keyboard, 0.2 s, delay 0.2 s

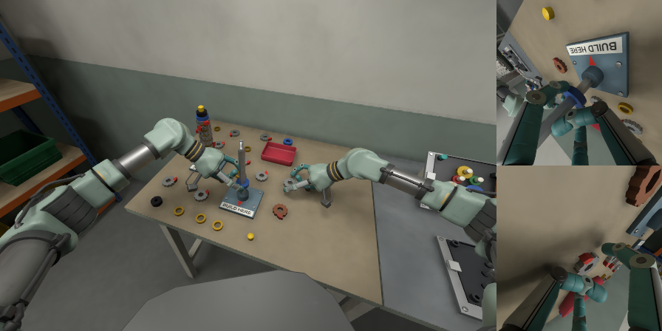R 167 550 480, -60 74 30, -66 -67 33, 65, tips 0 28 102, 41 23 147, -41 24 147. L -34 472 427, 71 70 -8, -70 71 8, 41, tips 0 -28 103, 25 -11 151, -27 -12 151. Base. Head -9 43. Camera 554, 0 68 73, 100 0 0

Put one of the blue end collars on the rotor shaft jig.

R> x1 L> f5 w1 x15
